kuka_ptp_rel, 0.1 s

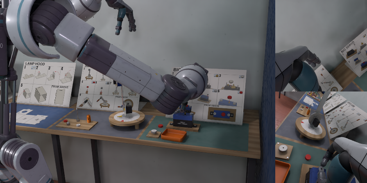R joints 45 44 -35 74 88 -77 -74, 675 -357 83, -2 -1 -100, 15 99 -1, 5, tips 24 39 133, 27 74 135, 9 55 87. L joints 85 15 -58 110 43 -113 69, 636 -95 514, 0 0 -100, -100 0 0, 119, tips 21 14 152, 30 -130 154, 6 -130 154. Torso joints 553. Base. Camera -726 -1016 704, 80 51 -31, 52 -85 -5

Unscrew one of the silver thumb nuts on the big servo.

R: PTP_REL {A1 -2.78, A2 1.32, A3 1.09, A4 3.80, A5 -4.16, A6 5.50, A7 10.73}
R: GRIP(9.3)
